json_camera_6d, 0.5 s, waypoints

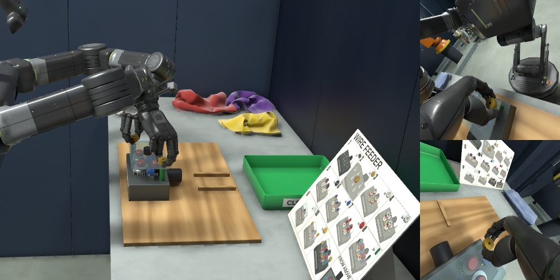R -126 54 1542, -8 92 38, 65 33 -68, 20, tips 16 28 124, 24 64 125, 6 64 125, -10 43 56, -22 42 51. L -224 -8 1675, -7 92 38, 51 -29 81, 19, tips 16 -29 124, 24 -63 126, 6 -64 126, -10 -42 56, -22 -42 51. Base. Camera 762, 8 -92 -38
{"right": {"position": [-0.126, 0.054, 1.542], "rotation": [0.755, -0.194, 0.626, 0.651, 0.333, -0.682], "gripper": 0.020, "thumb": [0.016, 0.028, 0.124], "index": [0.024, 0.064, 0.125], "middle": [0.006, 0.064, 0.125], "ring": [-0.010, 0.043, 0.056], "little": [-0.022, 0.042, 0.051]}, "left": {"position": [-0.224, -0.008, 1.675], "rotation": [-0.858, -0.250, 0.450, 0.510, -0.292, 0.809], "gripper": 0.019, "thumb": [0.016, -0.029, 0.124], "index": [0.024, -0.063, 0.126], "middle": [0.006, -0.064, 0.126], "ring": [-0.010, -0.042, 0.056], "little": [-0.022, -0.042, 0.051]}, "base": [0.000, 0.000, 0.000]}

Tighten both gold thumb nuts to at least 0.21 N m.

{"right": {"position": [-0.126, 0.053, 1.542], "rotation": [0.800, -0.167, 0.576, 0.595, 0.349, -0.724], "gripper": 0.005, "thumb": [0.016, 0.040, 0.121], "index": [0.023, 0.057, 0.123], "middle": [0.006, 0.060, 0.123], "ring": [-0.010, 0.043, 0.056], "little": [-0.021, 0.042, 0.051]}, "left": {"position": [-0.224, -0.008, 1.675], "rotation": [-0.809, -0.276, 0.518, 0.582, -0.264, 0.769], "gripper": 0.005, "thumb": [0.014, -0.048, 0.119], "index": [0.022, -0.054, 0.123], "middle": [0.006, -0.054, 0.122], "ring": [-0.010, -0.042, 0.057], "little": [-0.021, -0.041, 0.051]}, "base": [0.000, 0.000, 0.000]}
